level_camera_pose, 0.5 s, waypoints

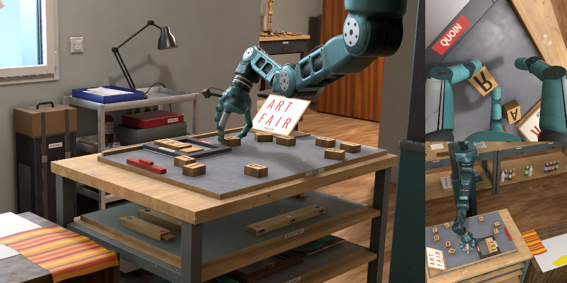R 54 438 2105, -20 93 32, 47 -19 86, 59, tips 0 -35 153, 37 21 152, -31 18 153. Base. Camera 1347, 1 22 98, 100 -3 0
R514609776480593532547481586059t500500500i500500500m500500500 B500500500

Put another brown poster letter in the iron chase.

R512603777476590536540476588044t500507498m510494497
